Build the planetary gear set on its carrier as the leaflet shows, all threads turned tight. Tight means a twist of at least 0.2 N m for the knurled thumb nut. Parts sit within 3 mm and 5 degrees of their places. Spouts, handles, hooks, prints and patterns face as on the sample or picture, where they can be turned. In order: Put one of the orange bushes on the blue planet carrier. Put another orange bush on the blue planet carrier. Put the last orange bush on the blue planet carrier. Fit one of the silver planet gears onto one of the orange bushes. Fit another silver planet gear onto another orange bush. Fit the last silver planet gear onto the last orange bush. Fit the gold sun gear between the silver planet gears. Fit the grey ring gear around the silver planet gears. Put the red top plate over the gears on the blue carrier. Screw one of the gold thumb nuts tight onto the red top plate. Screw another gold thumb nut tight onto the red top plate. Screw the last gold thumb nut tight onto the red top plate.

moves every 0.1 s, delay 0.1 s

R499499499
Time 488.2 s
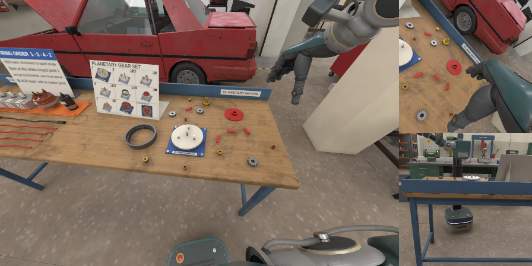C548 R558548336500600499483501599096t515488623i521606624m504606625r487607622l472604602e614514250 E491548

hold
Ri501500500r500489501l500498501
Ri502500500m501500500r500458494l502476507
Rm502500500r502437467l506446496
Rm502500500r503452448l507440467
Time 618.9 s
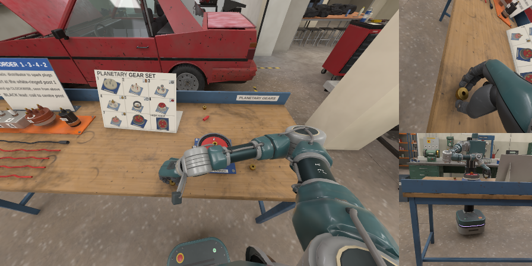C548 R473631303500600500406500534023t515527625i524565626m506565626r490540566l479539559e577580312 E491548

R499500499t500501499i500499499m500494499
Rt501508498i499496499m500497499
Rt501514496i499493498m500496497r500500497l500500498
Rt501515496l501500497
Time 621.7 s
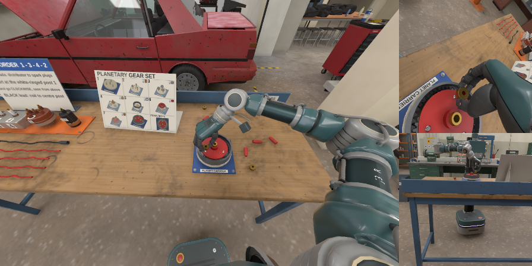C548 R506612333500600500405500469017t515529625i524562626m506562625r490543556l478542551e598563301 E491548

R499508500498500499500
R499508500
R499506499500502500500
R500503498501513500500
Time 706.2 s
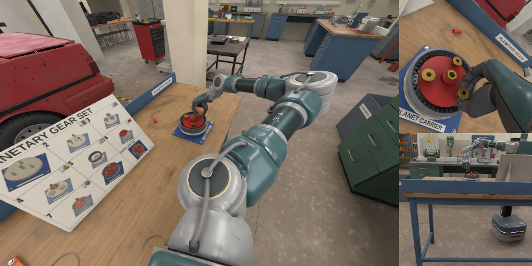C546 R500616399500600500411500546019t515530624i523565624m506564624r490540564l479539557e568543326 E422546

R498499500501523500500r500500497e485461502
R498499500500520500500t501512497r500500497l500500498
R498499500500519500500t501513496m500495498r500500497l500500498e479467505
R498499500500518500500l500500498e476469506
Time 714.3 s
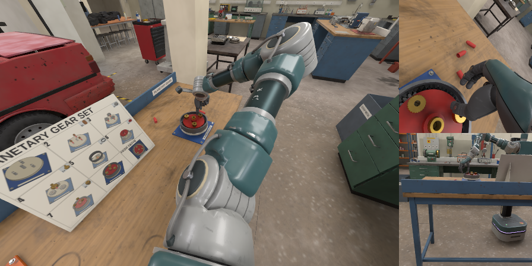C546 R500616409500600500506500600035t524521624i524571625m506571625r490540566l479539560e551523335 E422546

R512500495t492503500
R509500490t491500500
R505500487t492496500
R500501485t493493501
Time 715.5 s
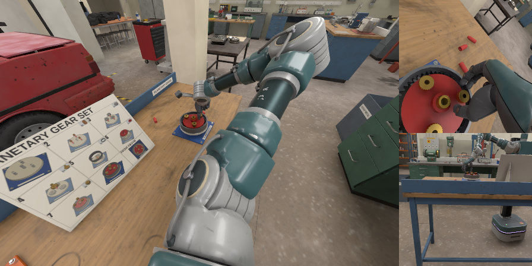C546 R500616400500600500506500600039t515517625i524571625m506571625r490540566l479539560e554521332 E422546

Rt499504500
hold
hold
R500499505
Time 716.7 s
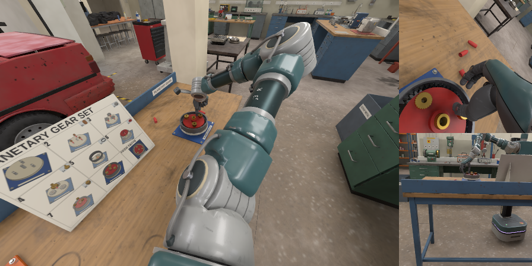C546 R498616408500600500506500600034t518522624i524571625m506571625r490540566l479539560e551523335 E422546

R512499504t496505499
R512499498t498498501
R510499494t500495501
R508500490t500495501
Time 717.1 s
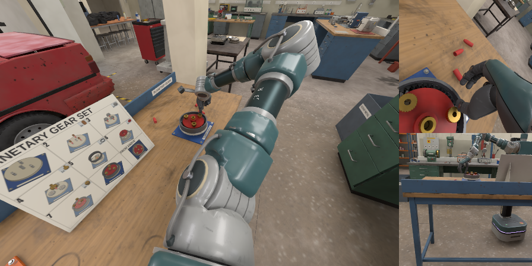C546 R502616409500600500506500600028t514528623i524571625m506571625r490540566l479539560e551522334 E422546

R504500487t501494501
R499500486t500492501
R494501485t501490502
R489501488t502489502
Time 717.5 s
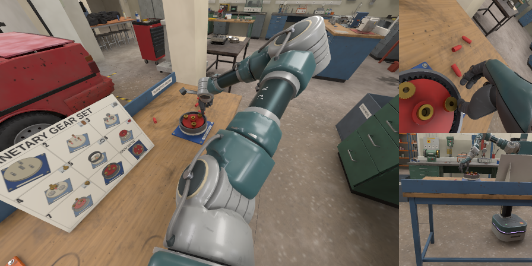C546 R504616405500600500506500600028t513528623i524571625m506571625r490540566l479539560e553521332 E422546

R485501492t505489502
R483500498t507493501
R485500503t508499500
R490500509t505503500
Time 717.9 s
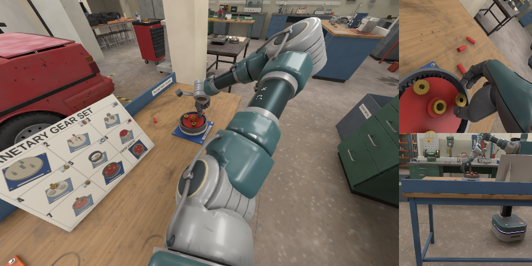C546 R499616403500600500506500600042t515514625i524571625m506571625r490540566l479539560e553521333 E422546

R494500511t502505499
R499500512t500506499
R505499511t499507499
R509499507t497506500
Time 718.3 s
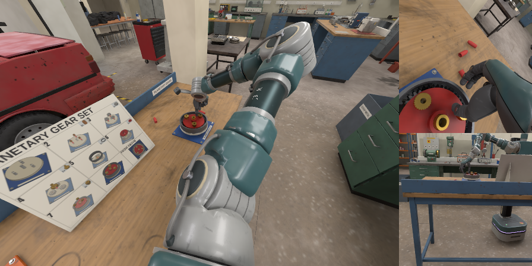C546 R498616408500600500506500600038t520518624i524571625m506571625r490540566l479539560e551523335 E422546

R512499504t495505500
R513500499
R512500494t494500500
R509500489t496498500
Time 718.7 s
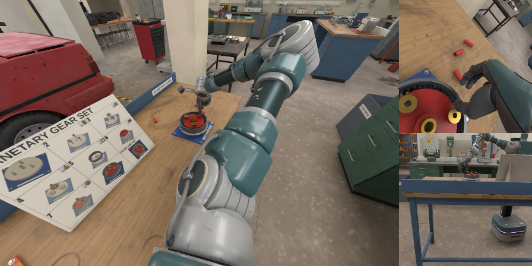C546 R502616409500600500506500600029t517527624i524571625m506571625r490540566l479539560e551522334 E422546

R504500486t497496500
R499500485t499494501
R494500486t500493501
R489501489t502492502
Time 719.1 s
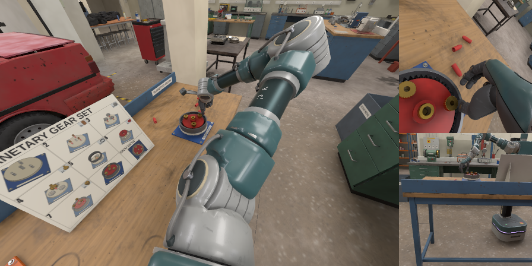C546 R504616405500600500506500600029t511527623i524571625m506571625r490540566l479539560e553521332 E422546

R487501492t504492501
R487501492t507494501
R490501491t509498501
R495501491t507501500
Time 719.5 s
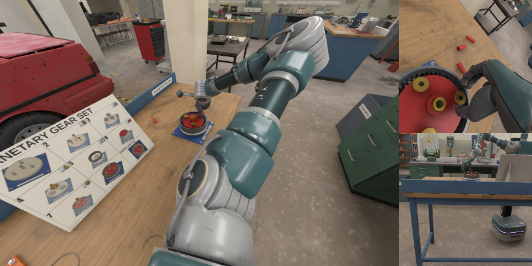C546 R500616401500600500506500600039t514518625i524571625m506571625r490540566l479539560e553521332 E422546

R500500492t501503500
Rt498504499
hold
hold
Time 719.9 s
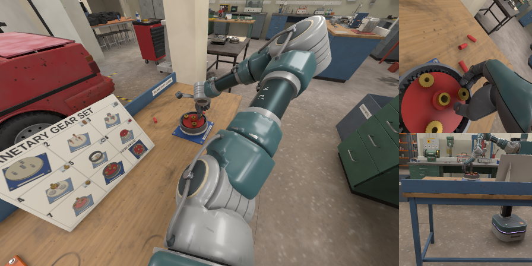C546 R500616399500600500506500600035t516521624i524571625m506571625r490540566l479539560e554520332 E422546

hold
R499499499500488500500t500501500m500499500
R499499499500477500500t500503500i500499500m500498500
R501498499501477500500t500501500m500499500
R500499499501483500500t500504500i500498500m500498500
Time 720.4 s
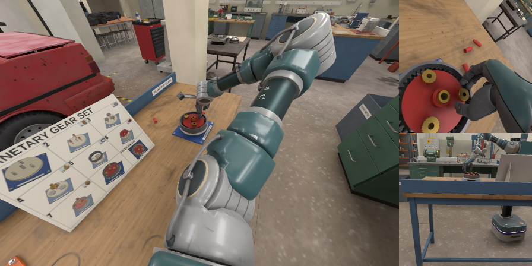C546 R500616399500600500489500599032t515523624i524571625m506571625r490540566l479539560e555519330 E422546

R500499499500487500500t500499500i500500501m500501500
R499499499500488500500t500499500i500501500m500501500
R499499499500487500500m500501500
R499500499500487500500e486490504
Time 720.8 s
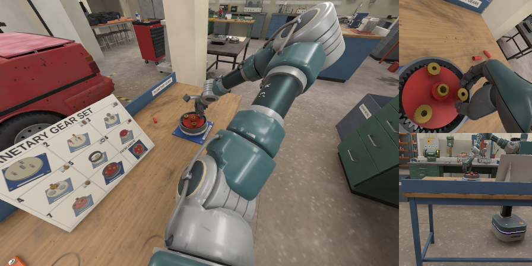C546 R500616399500600500468500595031t515524624i524570626m506570625r490540566l479539560e554516329 E422546

R498500498500487500500e483489505
R499499499500488500500
R500498500501487500500e511512500
R500500499501485500500
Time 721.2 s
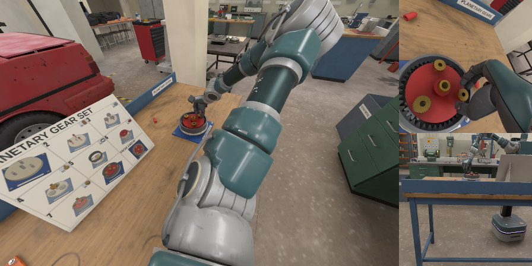C546 R500616399500600499452500588032t515523624i524571625m506571625r490540566l479539560e548511329 E422546

R500502497500484500500e539544495
R500502497500484500500
R499501498500484499500e519533498
R498500498500484499500
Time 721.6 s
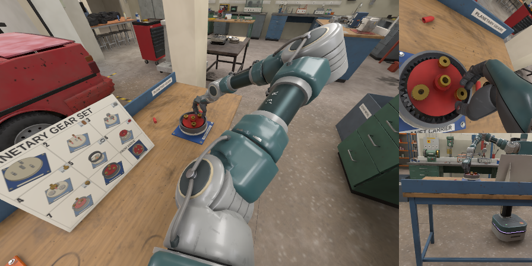C546 R500616399500600500433499574032t515523624i524571625m506571625r490540566l479539560e562525327 E422546

R499500498500481499500t500505500i500495500m500495500
R499499499500475500500t500510500i500490500m500490500
R499500499500477500500t500503500i500499500m500498500
R499500499500486500500t500507498i499499499m500498498r500500498l500500498
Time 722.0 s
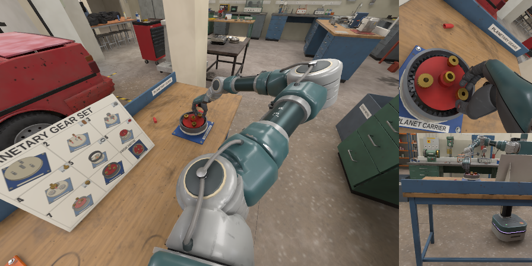C546 R500616399500600500414500551023t515527624i524566625m506566625r490540566l479539560e568539326 E422546

R499499499500501500500t501512496i499497498m500497497r500500497
R499499499501517500500t501512496i499496499r500500497l501500497e496477499
R498499500501525500500t501512497i499496499m499496499r500500497
R498498500500523500500r500500497l501501498
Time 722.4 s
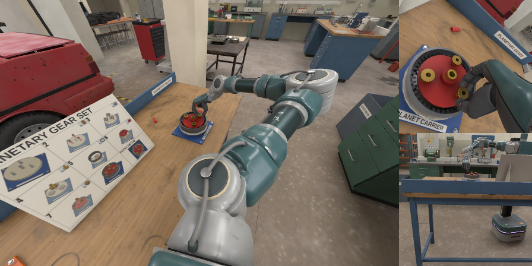C546 R500616399500600500414500551020t516530623i523565624m507564624r490540563l479539557e568539326 E422546

R498499500500519500500i500495499r500500497l500500498
R498499500500518500500t501513497i500495499m500496499r500500497l500500498e480470506
R498498500501517500500r500500497l500500498e477472507
R498498501501517500500l500501498e468467508
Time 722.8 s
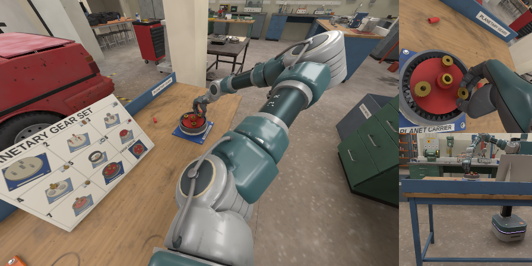C546 R500617399500600500433500574019t515529624i524564624m506563624r491540560l479540555e561524327 E422546

R498499500500516500500r499501498l500501498e465469509
R497499499500514500500l500501498e477483507
R497500499500513500500t502514496r500501499
R498500500500513500500t503514496r500501499l500501499
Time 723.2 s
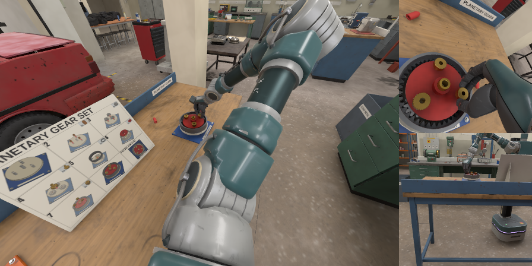C546 R501617399500600500452500587019t514529624i524563624m506563624r490541557l479541552e550512330 E422546

R499499500500513500500t504514496r500502499
R499499500501513500500
R499500500501513500500
R499500500500513500500
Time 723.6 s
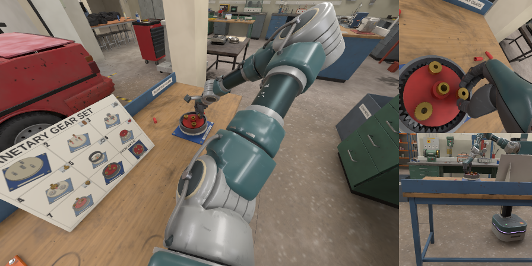C546 R500617399499600500469500595019t514529624i524563624m506563624r490543556l478542551e555517329 E422546

R499499500500516499500
R499500500500523499500
R499500500500523500500t503508498i499498499m500498499
R499499500t500501500i500499500m500499500
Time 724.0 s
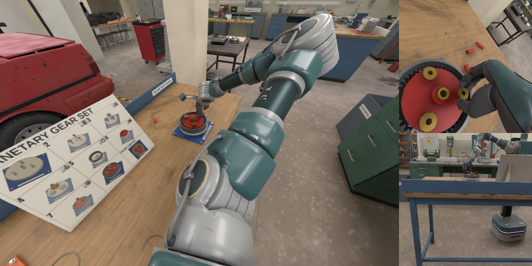C546 R500617399500600500493500600019t514530624i524563624m506563624r490543556l478542551e555520330 E422546

R499499500500498499500t500499500i500501500m500501500
R499499500500485499500t500499500i500502500m500501500
R500499499501479499500t500499500i500503500m500502500
R500499499501481500500t500498500i500503500m500503500
